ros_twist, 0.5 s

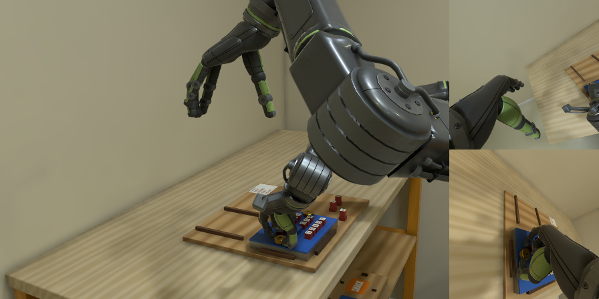R 442 45 35, -2 -15 -99, 80 -60 7, 15, tips 14 25 107, 19 67 109, 6 44 63, -10 42 56, -22 42 51. L 443 254 369, 0 0 -100, -100 0 0, 96, tips 15 12 123, 21 -106 124, 4 -106 125, -13 -107 122, -28 -104 102. Base. Camera 147 936 515, 40 -87 -27, -91 -41 -5

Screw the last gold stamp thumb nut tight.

right_twist: {linear: {x: 0.000, y: 0.001, z: 0.001}, angular: {x: 0.04, y: 0.25, z: 1.79}}
right_gripper: {position: 0.014}
right_thumb: {thumb_x: 0.005, thumb_y: 0.007, thumb_z: -0.001}
right_index: {index_x: -0.003, index_y: -0.004, index_z: -0.001}
right_middle: {middle_x: 0.000, middle_y: -0.002, middle_z: 0.018}
right_ring: {ring_x: 0.000, ring_y: -0.003, ring_z: 0.015}
right_little: {little_x: 0.001, little_y: -0.003, little_z: 0.010}
left_twist: {linear: {x: -0.001, y: 0.000, z: 0.000}, angular: {x: 0.00, y: 0.00, z: 0.00}}
left_gripper: {position: 0.096}
left_thumb: {thumb_x: 0.000, thumb_y: 0.000, thumb_z: 0.000}
left_index: {index_x: 0.000, index_y: 0.000, index_z: 0.000}
left_middle: {middle_x: 0.000, middle_y: 0.000, middle_z: 0.000}
left_ring: {ring_x: 0.000, ring_y: 0.000, ring_z: 0.000}
left_little: {little_x: 0.000, little_y: 0.000, little_z: 0.000}
cmd_vel: {linear: {x: 0.000, y: 0.000}, angular: {z: 0.000}}
